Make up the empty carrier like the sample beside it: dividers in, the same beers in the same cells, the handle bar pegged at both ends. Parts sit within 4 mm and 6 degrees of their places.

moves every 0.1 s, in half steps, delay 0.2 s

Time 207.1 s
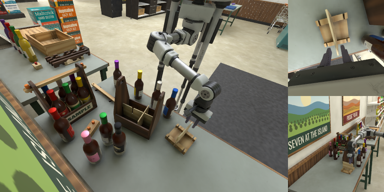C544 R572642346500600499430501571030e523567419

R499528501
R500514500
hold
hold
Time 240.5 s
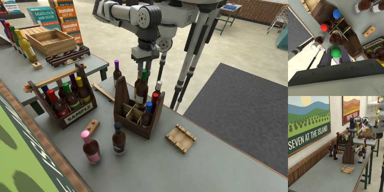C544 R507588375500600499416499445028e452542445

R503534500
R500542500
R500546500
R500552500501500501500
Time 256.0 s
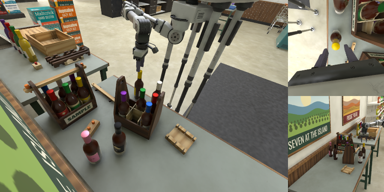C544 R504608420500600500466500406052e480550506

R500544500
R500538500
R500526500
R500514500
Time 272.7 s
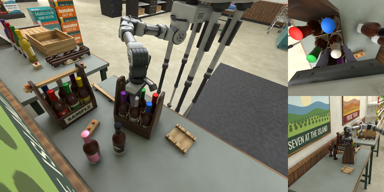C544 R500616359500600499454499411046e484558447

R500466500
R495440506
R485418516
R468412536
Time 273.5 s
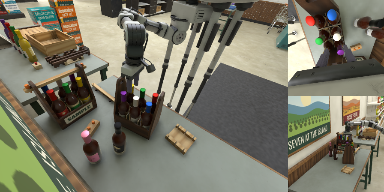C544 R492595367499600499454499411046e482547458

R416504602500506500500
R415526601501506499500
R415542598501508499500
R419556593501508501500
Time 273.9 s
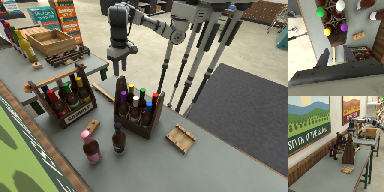C544 R475592388499600499451498413046e478548479

R420564589501510501500
R418570585500510500500
R415576582501510499500
R418580579500508500500
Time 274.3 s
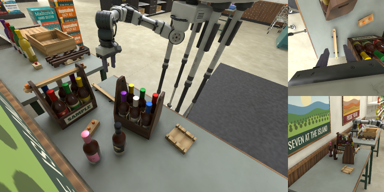C544 R459604406499600499446499416046e477555496

R420582576500508500500
R419584575500510500500
R419586572501510501500
R422590569501508501500
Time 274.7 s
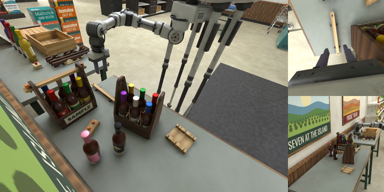C544 R442620422500600499441499419046e477564506

R424594566500506500500
R432596560500504500500
R442598553501504501500
R457586536
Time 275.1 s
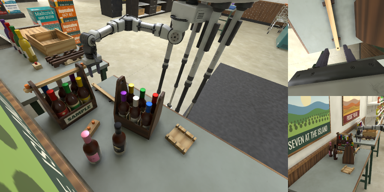C544 R426639436500600499437500422046e477574510

R477570520
R492544506
R499520501
hold
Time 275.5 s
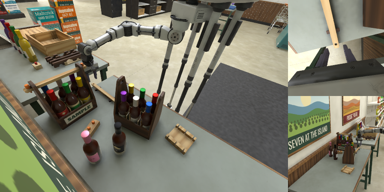C544 R419655443500600500436500423046e477582509

hold
hold
R500512500
R500526500499502499500
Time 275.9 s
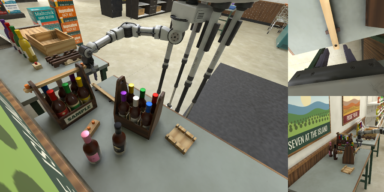C544 R419656443499600500436500423046e477582509

R500538500
R499540499
R500536500
R500528500
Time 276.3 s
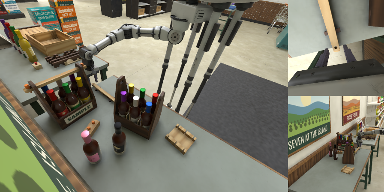C544 R419663443500600499435499424046e477585508

R500514500
hold
R500500500
hold
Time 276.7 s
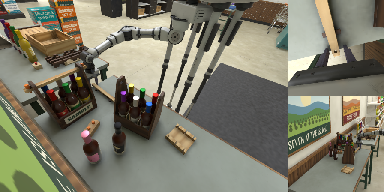C544 R419666443500600499435499424046e477587507

hold
hold
R500500500500500500460
R500500500500500500460
R500500500500500500460
hold
R500500500500500500465
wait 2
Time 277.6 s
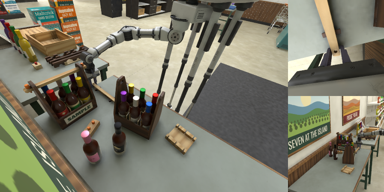C544 R419666443500600499435499424022e477587507

hold
R500488500
R501468499500502500500
R507440495500508500500
R515416489500516500500
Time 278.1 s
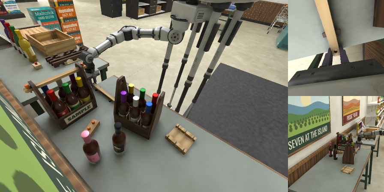C544 R419664442500600499435499424021e477586508

R529398477500524500500
R542392465500530500500
R556392456499534499500
R565398451499538499500
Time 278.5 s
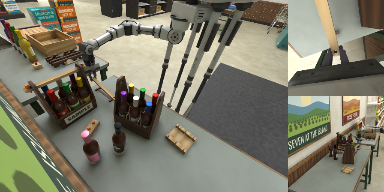C544 R424645438499600499424499435021e477575510

R574404445499542499500
R579410439499546499500
R583414438501548499500
R584418436501550499500
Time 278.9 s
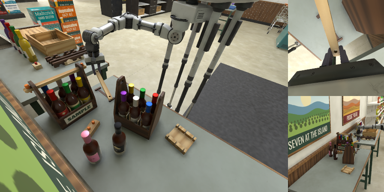C544 R436627429499600499410499456021e478567510

R589424434499552499500
R590428433499554499500e501458463
R593432433499554499500
R593436430499556499500
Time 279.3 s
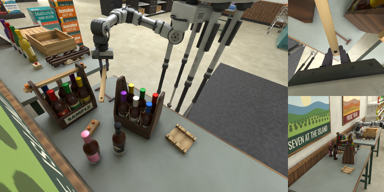C544 R456609415499600499400499495021e478554502

R595440430500558500500
R597442431500558500500
R598448430499558499500e506470433
R600454428499558499500e505484426
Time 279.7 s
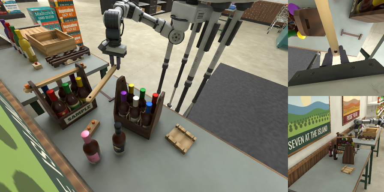C544 R475597401499600500406499534021e479544490

R602460428499560499500e508486419
R605464428500560500500e511490413
R608470428499558499500e518486411
R607478426499558499500e523488408
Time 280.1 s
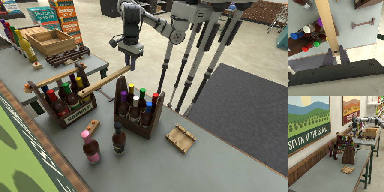C544 R496588386499600499428500569021e481540474

R607484426500558500500e529494402
R609486426500556500500e537490402
R611488425500556500500e541498400
R611490428497554500500e547504400
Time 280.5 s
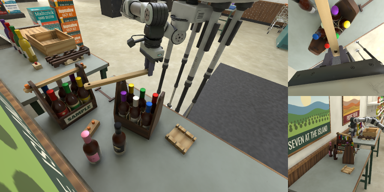C544 R515585373499600500456500590021e485539460

R611492428497552500500e557498404
R609492426500550500500e572486408
R611490425500548500500e582482409
R611490425499546499500e586488413
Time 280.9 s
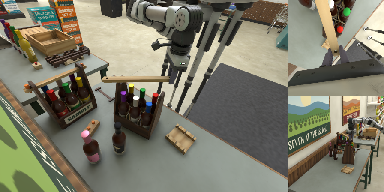C544 R540583356499600500496500600021e499537435

R611492425497544500500e593494417
R609496423499540501500
R609504423499536501500
R608512425497532500500
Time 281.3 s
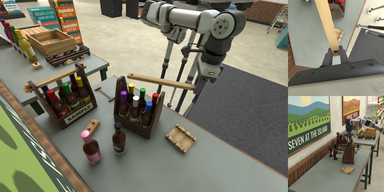C544 R563581341499600500527500596021e518536417

R604526429499526499500
R596544433500516500500
R582564442500508500500
R563584454
